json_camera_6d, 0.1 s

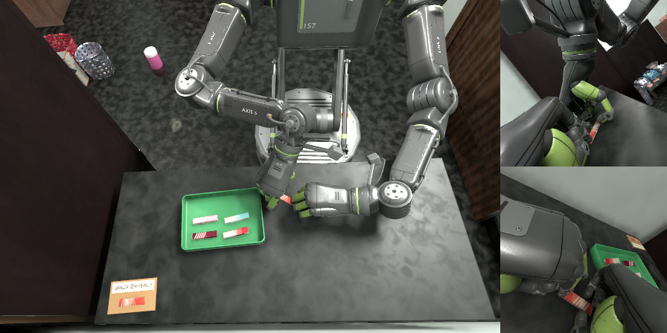R 77 76 779, 10 45 89, -54 77 -34, 10, tips 17 29 106, 18 65 107, 6 44 73, -10 40 65, -22 39 59. L 116 88 753, -53 32 78, 84 31 44, 0, tips 21 -44 80, 17 -48 125, 6 -43 74, -10 -40 67, -22 -39 60. Base. Camera 1512, -9 -44 -89
{"right": {"position": [0.077, 0.076, 0.779], "rotation": [0.836, 0.445, -0.319, -0.540, 0.771, -0.337], "gripper": 0.010, "thumb": [0.017, 0.029, 0.106], "index": [0.018, 0.065, 0.107], "middle": [0.006, 0.044, 0.073], "ring": [-0.010, 0.040, 0.065], "little": [-0.022, 0.039, 0.059]}, "left": {"position": [0.116, 0.088, 0.753], "rotation": [0.103, -0.893, 0.437, 0.840, 0.314, 0.442], "gripper": 0.000, "thumb": [0.021, -0.044, 0.080], "index": [0.017, -0.048, 0.125], "middle": [0.006, -0.043, 0.074], "ring": [-0.010, -0.040, 0.067], "little": [-0.022, -0.039, 0.060]}, "base": [0.000, 0.000, 0.000]}

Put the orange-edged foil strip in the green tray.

{"right": {"position": [0.077, 0.078, 0.784], "rotation": [0.837, 0.445, -0.320, -0.539, 0.772, -0.336], "gripper": 0.010, "thumb": [0.017, 0.029, 0.106], "index": [0.018, 0.064, 0.108], "middle": [0.006, 0.043, 0.074], "ring": [-0.010, 0.040, 0.066], "little": [-0.021, 0.039, 0.060]}, "left": {"position": [0.117, 0.091, 0.760], "rotation": [0.103, -0.895, 0.435, 0.845, 0.310, 0.437], "gripper": 0.000, "thumb": [0.021, -0.045, 0.080], "index": [0.016, -0.049, 0.124], "middle": [0.006, -0.043, 0.074], "ring": [-0.010, -0.040, 0.066], "little": [-0.022, -0.039, 0.060]}, "base": [0.000, 0.000, 0.000]}
